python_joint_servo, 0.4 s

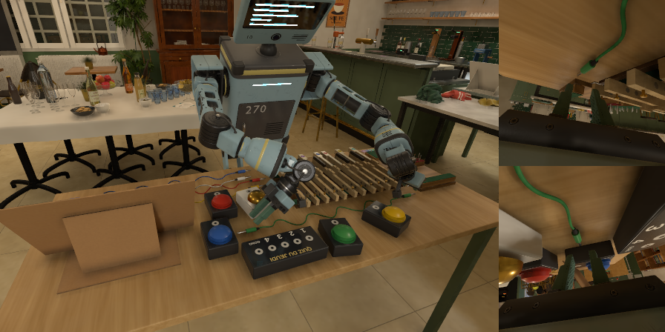R joints 98 12 -100 68 55 -113 -35, 555 -211 58, 3 -74 -67, 100 4 0, 26. L joints 87 31 -76 62 37 -116 -49, 555 425 61, -23 71 -66, -95 -30 1, 31. Torso joints 443. Base. Camera 1194 -468 602, -83 30 -47, 33 94 2
right.servo_j([1.711, 0.210, -1.743, 1.192, 0.961, -1.975, -0.609])
right.gripper.move(0.026)
left.servo_j([1.524, 0.544, -1.326, 1.073, 0.638, -2.019, -0.847])
left.gripper.move(0.031)
torso.move(0.443)
base.move(0.000, 0.000, 0.000)

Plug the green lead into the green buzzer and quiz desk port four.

right.servo_j([1.718, 0.204, -1.801, 1.168, 1.006, -1.930, -0.588])
left.servo_j([1.504, 0.532, -1.331, 1.045, 0.633, -1.995, -0.847])
